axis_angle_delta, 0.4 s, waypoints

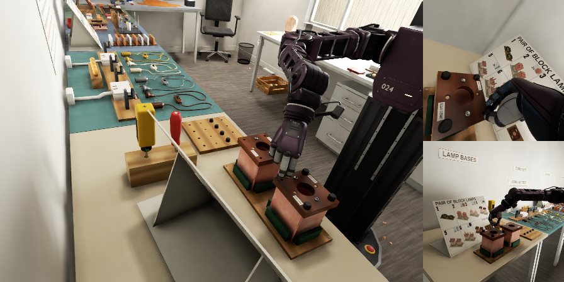R 631 9 155, -1 0 -100, 86 50 0, 9, tips 13 27 105, 20 48 105, 6 49 105, -8 35 47, -18 35 43. Base. Camera 1048 235 519, -53 -63 -57, -81 58 10

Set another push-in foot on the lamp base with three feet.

position: 0.0 -0.1 -0.7; rotation: 0.05 -1.00 -0.02 0.2; gripper: 0.0; thumb: 0.1 1.0 -0.3; index: -0.1 -0.5 -0.2; middle: 0.0 -0.5 -0.2; ring: 0.0 0.0 0.0; little: 0.0 0.0 0.0
base: 0.0 0.0 0.0
